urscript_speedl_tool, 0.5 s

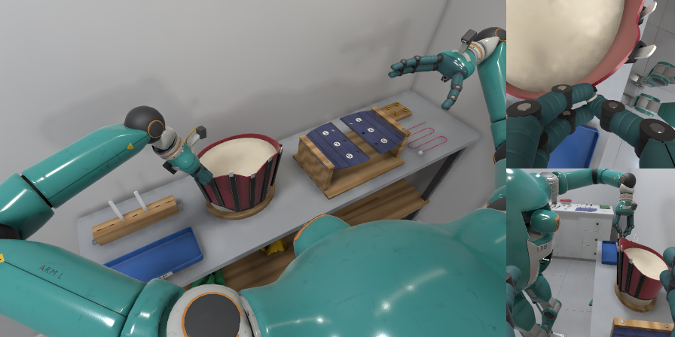R 376 392 586, -85 16 -51, -53 -10 85, 126, tips 0 -75 146, 12 74 147, -12 74 147. L -142 560 459, 33 93 18, 68 -10 -73, 0, tips 0 5 144, 12 -6 146, -12 -3 146. Base. Camera 804, -3 75 66, 100 4 0

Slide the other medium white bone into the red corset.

speedl(in_tool([0.000, 0.000, 0.000, 0.00, 0.00, 0.00]), a=5) # right
rq_move(0) # right
set_thumb([0.000, 0.000, 0.000]) # right
set_index([0.000, 0.000, 0.000]) # right
set_middle([0.000, 0.000, 0.000]) # right
speedl(in_tool([-0.033, -0.034, -0.070, 0.04, -0.02, -0.14]), a=5) # left
rq_move(205) # left
set_thumb([0.000, 0.028, 0.002]) # left
set_index([0.000, -0.038, 0.002]) # left
set_middle([0.000, -0.033, 0.001]) # left
set_base([0.000, 0.000, 0.000])
